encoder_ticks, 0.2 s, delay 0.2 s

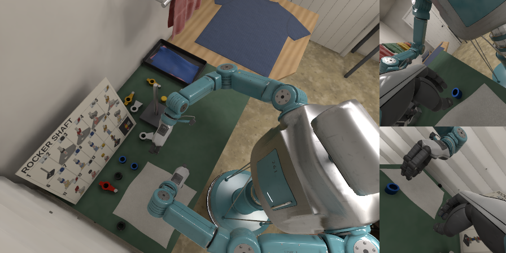R joints 42 54 -36 103 74 -52 -19, 536 -240 72, 17 11 -98, 67 72 20, 20, tips 15 29 125, 21 64 126, 4 65 125. L joints 79 -7 -74 39 114 -84 -93, 467 -99 73, -11 -19 -98, 66 72 -21, 27, tips 15 -26 125, 21 -68 125, 4 -68 126. Torso joints 305. Base. Camera 582 100 1012, -19 -40 -90, -97 21 11
2521,2657,1641,3218,2886,1451,1830,20,15,29,125,21,64,126,4,65,125,2949,1969,1205,2495,3347,1087,990,27,15,-26,125,21,-68,125,4,-68,126,305,0,0,2048

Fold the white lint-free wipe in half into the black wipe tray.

2517,2660,1643,3219,2890,1455,1827,20,15,29,125,21,64,125,4,65,126,2950,1967,1204,2495,3346,1088,993,27,15,-25,124,21,-68,125,4,-68,126,305,15,27,2073
